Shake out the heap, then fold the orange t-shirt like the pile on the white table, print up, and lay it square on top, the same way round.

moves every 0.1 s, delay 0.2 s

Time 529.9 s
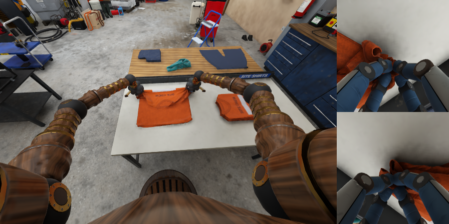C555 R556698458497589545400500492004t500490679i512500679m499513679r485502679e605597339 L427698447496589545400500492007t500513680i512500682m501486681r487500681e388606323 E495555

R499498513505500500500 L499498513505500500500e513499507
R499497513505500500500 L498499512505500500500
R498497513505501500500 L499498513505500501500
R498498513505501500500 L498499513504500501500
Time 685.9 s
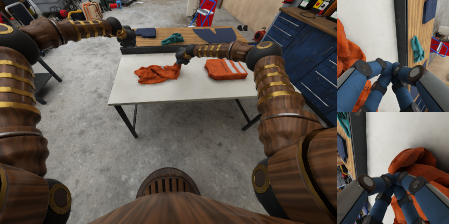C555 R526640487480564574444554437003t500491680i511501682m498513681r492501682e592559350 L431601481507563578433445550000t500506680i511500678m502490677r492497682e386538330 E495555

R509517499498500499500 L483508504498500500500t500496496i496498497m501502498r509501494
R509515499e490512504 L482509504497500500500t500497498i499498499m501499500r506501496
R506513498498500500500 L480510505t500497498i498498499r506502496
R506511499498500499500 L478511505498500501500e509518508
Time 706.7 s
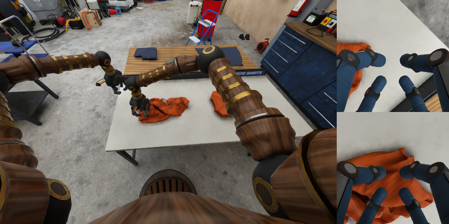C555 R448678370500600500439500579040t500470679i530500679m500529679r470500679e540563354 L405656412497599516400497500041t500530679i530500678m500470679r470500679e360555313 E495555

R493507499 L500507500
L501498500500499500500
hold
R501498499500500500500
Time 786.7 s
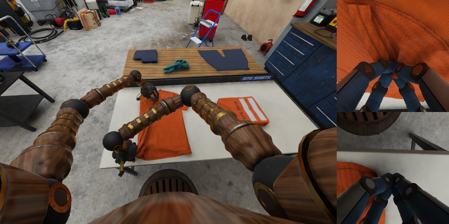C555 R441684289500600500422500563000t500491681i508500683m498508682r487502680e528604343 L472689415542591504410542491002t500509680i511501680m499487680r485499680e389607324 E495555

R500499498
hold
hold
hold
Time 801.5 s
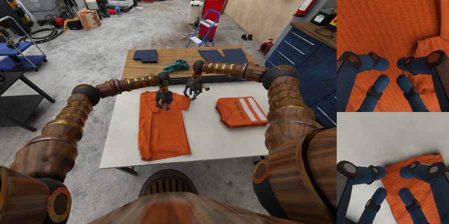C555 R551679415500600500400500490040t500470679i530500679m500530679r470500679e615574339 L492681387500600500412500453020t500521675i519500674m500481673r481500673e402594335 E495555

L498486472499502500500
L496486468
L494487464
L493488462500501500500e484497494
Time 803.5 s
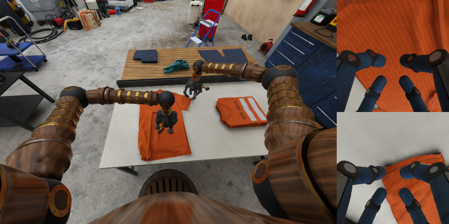C555 R550679416500600500400500490040t500470679i530500679m500530679r470500679e614574339 L498669333500600500410500456040t500530679i529500679m500471679r470500679e393594331 E495555

R498502500 L526508474
R499503500 L526508474
R499504500e494501503 L526508475
R499505500e493502504 L526510475
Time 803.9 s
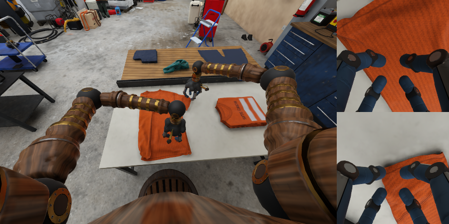C555 R550681416500600500400500491040t500470679i530500679m500530679r470500679e613576340 L512673320500600500410500456040t500530679i529500679m500471679r470500679e410601335 E495555

R498504500e493506503 L527511474
R498504500 L528512475
R499505500 L529514474
R500506500 L526515476
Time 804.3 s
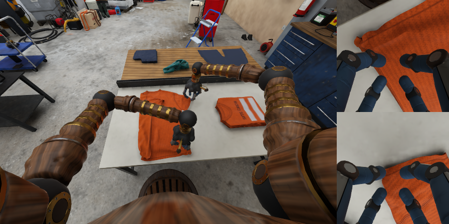C555 R550683417500600499400500490040t500470679i530500679m500530679r470500679e612577340 L522678310500600500410500456040t500530679i529500679m500471679r470500679e420605336 E495555

R499505501 L523515479e527510498
R498506500 L517515484
R499508500 L511515488
R499510500 L505516493
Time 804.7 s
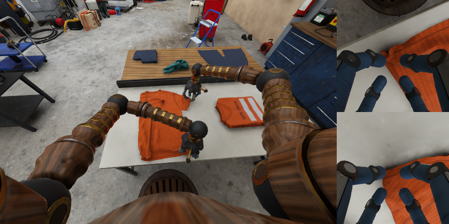C555 R550687417500600499400500491040t500470679i530500679m500530679r470500679e611579341 L534685300499600500410499456040t500530679i529500679m500471679r470500679e437611335 E495555

R499514500 L502517496
R499514500e491509503 L500515498
R499512500 L499512498
R499506499 L499506499
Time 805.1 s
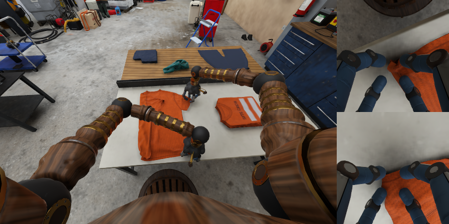C555 R550693418500600499400500490040t500470679i530500679m500530679r470500679e609583341 L536693298500600500410500456040t500530679i529500679m500471679r470500679e439615332 E495555

hold
hold
Rt500502500i498500501m500499501r503500500 Lt500497500i498500500m500503500r502500500
Rt500505500i496500500m500496500r505500500 Lt500495500i495500500m500505500r505500500
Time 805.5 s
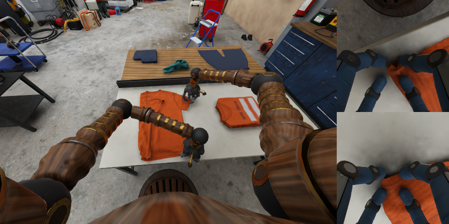C555 R550694418500600500400500491040t500470679i529500678m500529678r471500679e608583341 L536694299500600500410500456040t500530679i529500679m500471679r471500679e439616332 E495555

Ri496500500m500496500r505500500 Lt500495500m500506500
Rt500505500i495500500m500495500r505500500 Lt500495500i495500500m500506500r505500500
Rt500505500i496500500m500496500r505500500 Lt500495500i495500500m500506500r505500500
Rt500505500i496500500m500496500r505500500 Lt500495500i495500500m500506500r505500500
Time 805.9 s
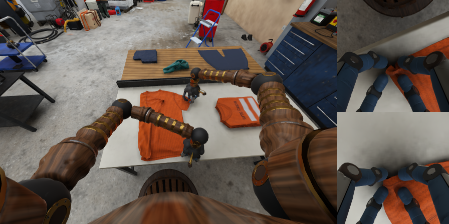C555 R550694418500600500400500491031t500475679i524500678m500525678r476500679e608583341 L536694299500600500410500456028t500524679i525500679m500476679r475500679e438616332 E495555

Rt500505500i496500500m500496500r505500500 Lt500495500i495500500m500506500r505500500
Rt500505500i496500500m500496500r505500500 Lt500495500i495500500m500506500r505500500
Rt500505500i496500500m500496500r505500500 Lt500494500i494500500m500507499r505500500
Rt500505500i496500500m500495500r506500500 Lt500494500i494500500m500507499r506500500
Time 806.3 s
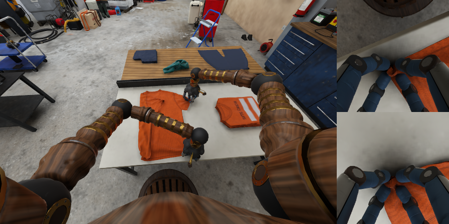C555 R550694418500600500400499490019t500482679i519500678m500521679r482500679e608583341 L536694299500600500410500456016t500518679i519500679m500483680r481500679e438616332 E495555

Rt500505500i496500500m500495500r506500499 Lt500494499i494500499m500507499r506500499
Rt500505500i496500500m500495500r506500499 Lt500493499i493500499m500507499r502500499
Rt500506500i495500500m500494500r507500499 Lt500497499i493500499m500509499
Rt500507499i495500500m500494500r505499499 Lt500498498i492500498m500504498
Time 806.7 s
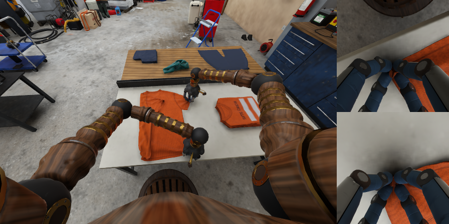C555 R550694418500600500400500491010t500487680i516500679m500516679r486501680e609583341 L536694299500600500410500456008t500514681i515500680m500487681r482500680e439616332 E495555

Rt500502498i493500499m500493499r502499498 Li490500500
Ri492499499m500497499 Lt500497499i490499500m501505497r503500499
Rt500511495i489499494m500488494r513499494 Lt500486493i481499487m501523488r519500490
Rt500523488i474500482m500473482r530499482 Lt500475484i467499471m501538474r533500477
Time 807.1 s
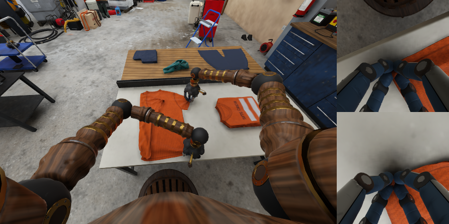C555 R550694418499600500400499490008t500486680i513500681m500514681r485501680e609583342 L536694299500600500410500456006t500513680i509501683m499488681r482500680e439616332 E495555

Rt500533478i460500467m500459467r543499467 Lt500468476i457499457m501548461r542500465
Rt500535475i457499463m500455462r546499462 Li457499461m500548462r542500467
Rt500534475 Lt500469477
Lr541501467
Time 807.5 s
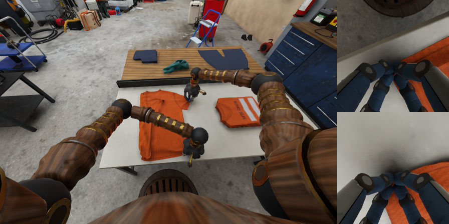C555 R550694418499600500400499491005t500489680i512501680m500514680r487501680e608583341 L536694299500600500410500456000t500511679i508501680m500491680r486499678e438616332 E495555

Lm501547461
hold
L499500499
R498498499500500498500 L498498499500500499500
R495492499501500497500 L497495498500500498500
R490484499501500496500 L495491497500500497500
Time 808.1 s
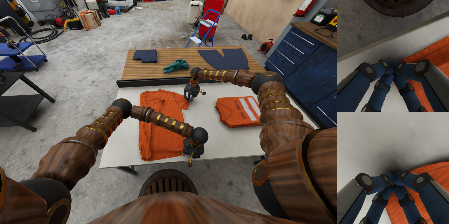C555 R549694418500600500400500490005t500490680i512501680m500514680r487502680e608583342 L536694299501600500410501456000t500511679i508501680m499492681r486499678e438616332 E495555

R487475499 L494487497501500497500
R485469499500500497500e489482508 L493483496501500497500
R486470498500500497500e486481510 L493483496500500497500
R490481499500500498500e490490506 L495489498
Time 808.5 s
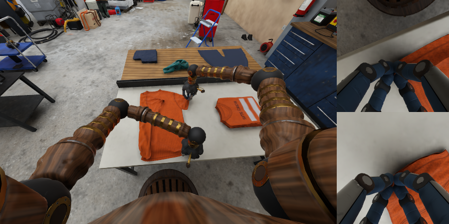C555 R545685418505600500401505491004t500490680i512501680m500514680r488502680e606577344 L534689297505600501410505457000t500511679i508501680m499492681r486499678e433615332 E495555

R496493499
hold
hold
hold
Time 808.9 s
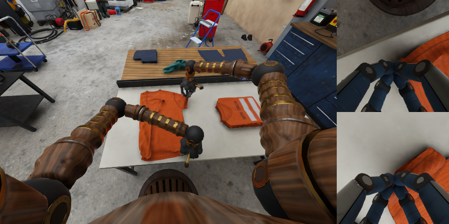C555 R543680418507600500401507490004t500490680i512501680m500514680r488502680e604573345 L533686297507600500410506456000t500511679i508501680m499492681r486499678e432614333 E495555

hold
hold
hold
hold
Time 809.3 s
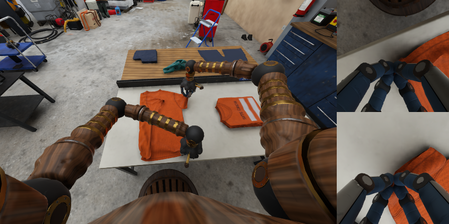C555 R543680418507600500401507490004t500490680i512501680m500514680r488502680e604573345 L533686297506600500410506456000t500511679i508501680m499492681r486499678e432614333 E495555

R487486498501500497500 L494494497501500497500
R473473497501500495500 L488489496501500495500e478496500
R466469497500499495500 L485488496501500495500
R466473497500500495500 L485489496500500495500
R468479497501500494500e466489512 L487491497500500495500
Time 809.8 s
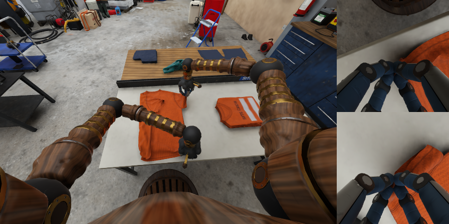C555 R535673418511599501401511490004t500490680i512501680m500514680r488502680e597568348 L530683296511599501411511456000t500511679i508501680m499492681r486499678e424613333 E495555

R468483497501500494500e464490511 L488493497500500495500
R468488496500500495500e463495510 L488496497500500495500
R467492496500500495500 L487497497501500495500
R465497495501500495500 L487499497501500495500
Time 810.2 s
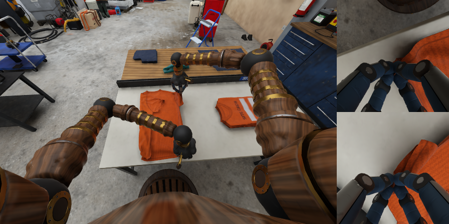C555 R522664417519598502402519490004t500490680i512502680m500514680r488502680e584563353 L525679295519598502412518456000t500511679i508501680m499492681r486498678e414614331 E495555

R464501495501500494500e456505506 L487501497500500495500
R463505494501500494500e452506505 L487503497500500495500
R462507495501500494500e449510503 L487503497501500494500
R463510495501500494500e450515500 L487504496501500494500
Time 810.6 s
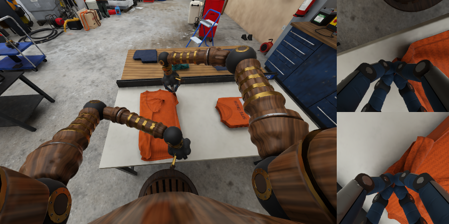C555 R507663415527596502404527491004t500490680i512502680m500514680r488502680e567563355 L520679295526596502413525457000t500511679i508501680m499492681r486498678e402615326 E495555

R465511495501500494500e448516498 L488505497501500494500
R468513495501500495500e452514495 L490505497500500495500
R470511496501499495500 L492505498500500495500
R474512496501499495500 L494506498501500495500
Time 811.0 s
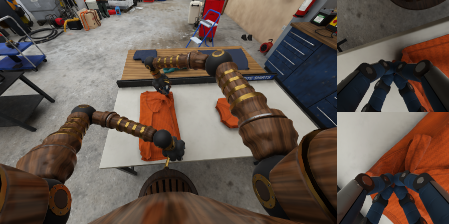C555 R494668414535594503407535491004t500490680i512502680m500514680r488502680e551568355 L516681294534594504416532457000t500511679i508501680m499492681r486498678e393616321 E495555

R477514496501500496500 L494506498501500495500
R480514496502500496500 L495506498500500496500m501547460
R480516496502500496500 L495506498500500496500
R481517497501500496500 L496507499501500496500
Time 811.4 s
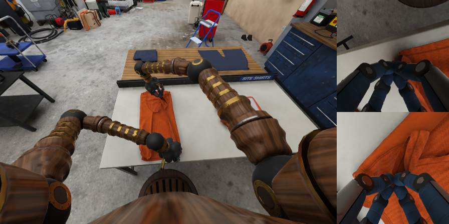C555 R481675413542591503410542491004t500490680i512502680m500514680r488502680e529576351 L513684294542591504419540457000t500511679i508501680m499492681r486498678e382617314 E495555

R483518497501499496500 L497507498501500497500
R486518497501499497500 L498507499500500497500
R489517498501500497500 L499507499500500496500
R494512498 L500505499
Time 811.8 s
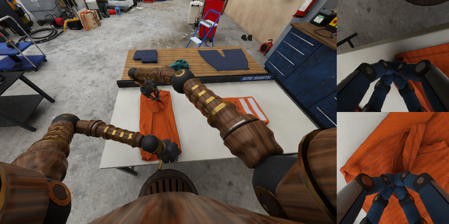C555 R473683412548588504413548491004t500490680i512502680m500514680r488502680e511586342 L511687293547588505421544458000t500511679i508501680m499492681r486498678e376618308 E495555

L500502499
hold
R503498498501499500500
hold
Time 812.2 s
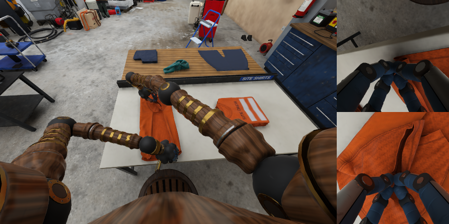C555 R470687412550587504414550491004t500490680i512502680m500514680r488502680e503592336 L511689293550587505423547458000t500511679i508501680m499492681r486498678e375618307 E495555

hold
hold
hold
hold
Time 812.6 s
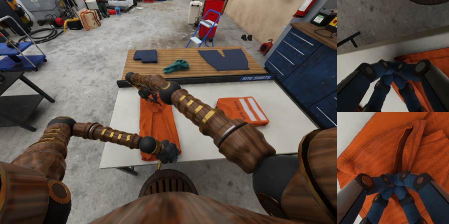C555 R470687412550587505414550491004t500490680i512502680m500514680r488502680e503591336 L511689293550587505423547458000t500511679i508501680m499492681r486498678e374618307 E495555

L502500499
L502501499
hold
hold
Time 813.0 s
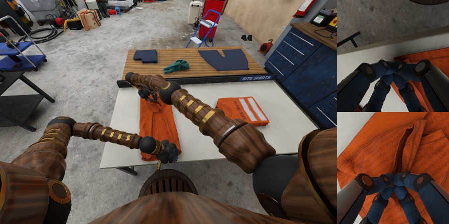C555 R470687412550587505414550491004t500490680i512502680m500514680r488502680e503591336 L511689293550587505422547458000t500511679i508501680m499492681r486498678e375619307 E495555

L501499499
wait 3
L500500499
R502499497 L495498498
R500499497500500501500 L490497497
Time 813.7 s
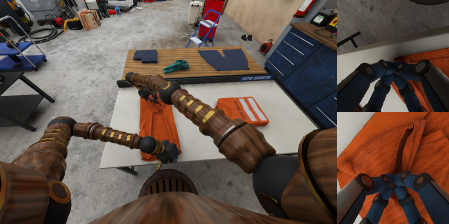C555 R470687412550587505414550491004t500490680i512502680m500514680r488502680e503591336 L511689293550587505422547457000t500511679i508501680m499492681r486498678e375619307 E495555

R499499497500500502500 L488497497
R500498497 L488498497
R500498497500500501500 L491499498
R499499497500500502500 L492501498
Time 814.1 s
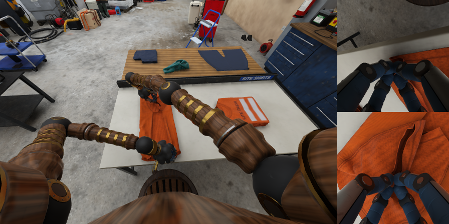C555 R469687412548587505413549491004t500490680i512502680m500514680r488502680e503591337 L506688293550587505423547457000t500511679i508501680m499492681r486498678e369615304 E495555

R500499497 L493501498
R500499497500500502500 L494501498
R499499496 L494503498
R500499497 L495503498
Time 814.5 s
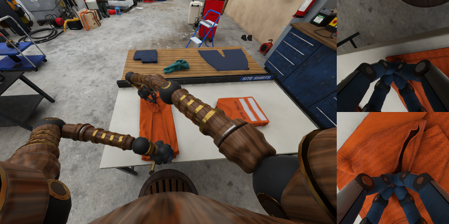C555 R467688412546589505412547491004t500490680i512502680m500514680r488502680e504591337 L502689292550587505423547458000t500511679i508501680m499492681r486498678e366613302 E495555

R501499497500500501500 L498502498
hold
hold
hold
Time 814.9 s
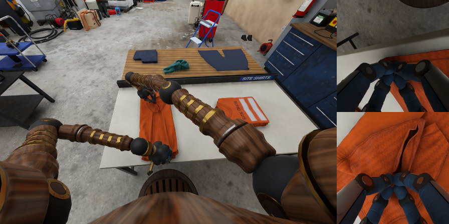C555 R467688412545589505411546491004t500490680i512502680m500514680r488502680e504591337 L501690292550587505423547458000t500511679i508501680m499492681r486498678e365613301 E495555

hold
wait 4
R501498497t500532476i458498464m500456463 Lt500470478i459499464m501546461r539502468
R500498497t500522483i469498475m500467474r533498474 L499499499t500479484i471499475m501534473r529502478
R500497497t500502494i493498491m500491490r509498491 L498499499t500498495i496499492m501507490r508502493
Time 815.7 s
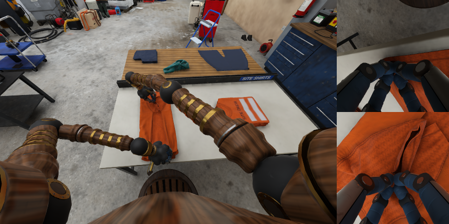C555 R467688412545589504411546491004t500490680i512502680m500514680r488502680e503591337 L501690292550587505422547458000t500511679i508501680m499492681r486498678e365613301 E495555

R499497496t500487499i510499499m500509498r490498498 Lt500512500i514499499m501482500r491502500
R500497497t500486500i513499500m499511499r487499499 L499499499t500514501i515499501m501482500r488502502
R501496497t500493502i507500503m499506502r493499502 L498499499t500506502i507499502m501489501r494501504
R501492498500501503500t500496501i506500502m500506502r494500502 L499496499500500503500t500504501i506500501m500495500r495500502
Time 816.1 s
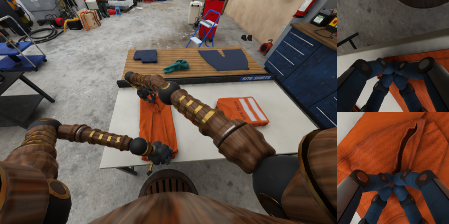C555 R465688412545589504411545491014t500483677i516500677m500516677r484500677e501591335 L500690292550587505423547458014t500518678i515500677m500485678r484500676e364612300 E495555

R502487497500500506500t500493500i508500500m500508501r493500501 L499491500500500506500t500507500i509500500m500493499r493500500
R505482498499500507500r493500500e537477524 L500486500499500508500t500507500m500493500
R504479498499500508500i505500500e529478520 L500483500499500509500
R501479498499500508500 L499482500499501508500e516483526
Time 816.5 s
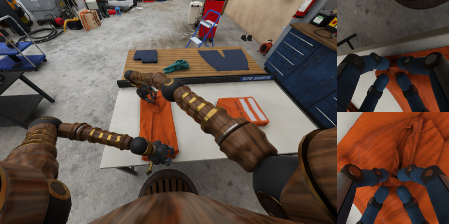C555 R465684412541591505409541491034t500473679i526500679m500526679r474500679e513584344 L499687292545589505420542457034t500527679i526500678m500474678r474500679e367610306 E495555

R501481498499500507500 L497482501500501508500
R504486498498501507500 L494484505500502508500
R509489498498500508500 L491485509500503507500
R515491496499500508500 L487486515500504507500
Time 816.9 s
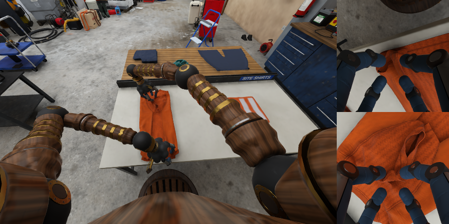C555 R465676411531595504405531490040t500470679i530500679m500530679r470500679e525576350 L496679293534594503415532458040t500530679i530500679m500470679r471500679e374602316 E495555

R519491495499500508500 L483487520500505507500
R521492495499500508500 L479487525500505507500
R522493495499500508500e540494506 L475487528500504507500
R522495494498500507500 L473488530501504507500
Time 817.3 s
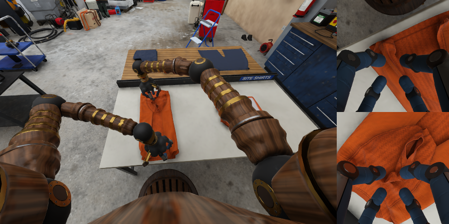C555 R471672410520598503402520490040t500470679i530500679m500530679r470500679e544573354 L489673300524597501410523464040t500530679i530500679m500470679r471500679e371588320 E495555

R522497495498501507500 L473490530501505507500
R520499496499501506500 L473491529500505508500
R519500496499500504500 L473491527500504507500e493468497
R517502496499500503500 L473493525501504505500e491473493
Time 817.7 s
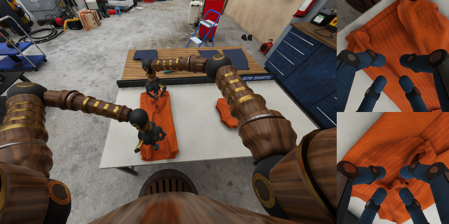C555 R479671408509600501401509491040t500470679i530500679m500530679r470500679e561571355 L477669314514599501405514470040t500530679i530500679m500470679r471500679e366572319 E495555

R517503496499500503500 L473494524501504503500e488478489
R517505496500500503500 L473494522500503502500
R517505497500500503500e517503498 L472494523500503502500
R517508496499500503500 L472494522500504503500
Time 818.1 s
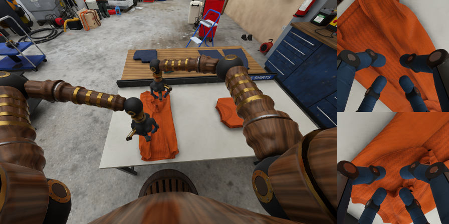C555 R486672407504600500401504490040t500470679i530500679m500530679r470500679e571572354 L464665325508600500403507476040t500530679i530500679m500470679r471500679e360561314 E495555

R516508497 L471494523500504503500
R511505498500500501500 L471495523500503502500
R504500499500500501500 L470496522501503502500
R500499498 L468497521501504502500e490489487
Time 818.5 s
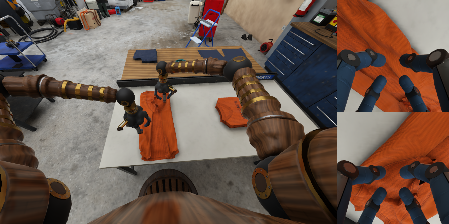C555 R493676406501600500400501490040t500470679i530500679m500530679r470500679e578574353 L451663336504600500402504482040t500530679i530500679m500470679r471500679e354555307 E495555

L467497522500504502500e492489489
L468497522500504503500
L470498520500503503500
L482499512
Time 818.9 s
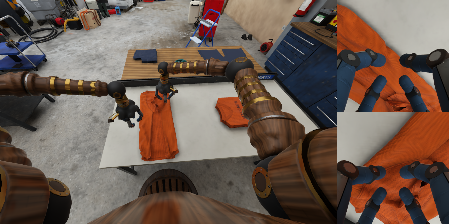C555 R493676405500600500400500490040t500470679i530500679m500530679r470500679e579574353 L437662346502600500401502488040t500530679i530500679m500470679r471500679e350551302 E495555

L494499504501501501500
L501499499
hold
hold
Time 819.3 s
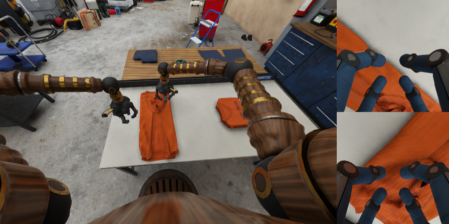C555 R493676405500600500400500490040t500470679i530500679m500530679r470500679e579574353 L430662351500600500400500490040t500530679i530500679m500470679r471500679e349550300 E495555

hold
R501499500
R502499500
hold
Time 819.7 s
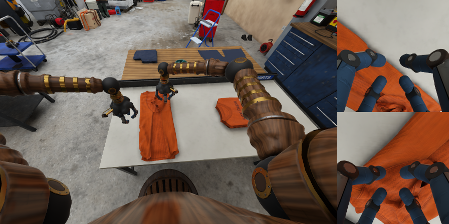C555 R493676406500600500400500490040t500470679i530500679m500530679r470500679e579574353 L430662350500600500400500490040t500530679i530500679m500470679r471500679e349550300 E495555

hold
hold
R499508504500505500500t500494500i506500500m500506500r494500500 L492499498
R497516509500510500500t500493500i508500500m500507500r493500500 L482499497
R494518509500511500500 L479499498e492497487
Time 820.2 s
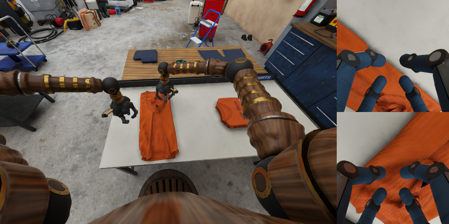C555 R493677406500600500400500491041t500470679i530500679m500530679r470500679e578575353 L430662350500600500400500490040t500530679i530500679m500470679r471500679e348550299 E495555

R493516507501511500500e482512501 L480499498e492497488
R492514504501511500500i501500500 L483499499e493499489
R491512502501512500500r499500500 L484499499e494500491
R489509500500511500500 L485499499e495500492
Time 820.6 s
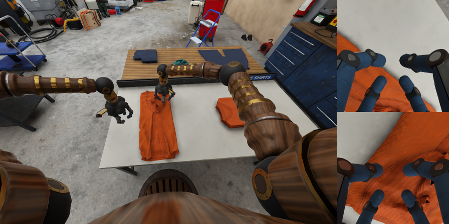C555 R490684410500600500400500508054t500463679i537500679m500537679r464500679e571580353 L420662350500600500400500490040t500530679i530500679m500470679r471500679e344548292 E495555

R489505500501510500500 L486499500e496500493
R486504496501507500500 L487500500e497501494
R484501493 L488499501
R481500489 L489498502
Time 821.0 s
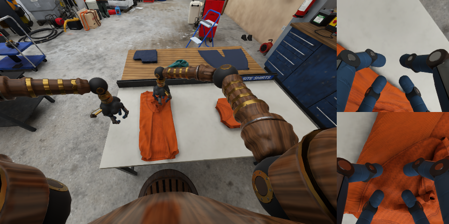C555 R485688410501600500403501524054t500463679i537500679m500537679r463500679e565583354 L414662350500600500400500490040t500530679i530500679m500470679r471500679e342547288 E495555

R478501486 L490499502
R478501486e480502499 L491499503
R478500486e480501499 L492499503
R477500486e479501499 L493499504
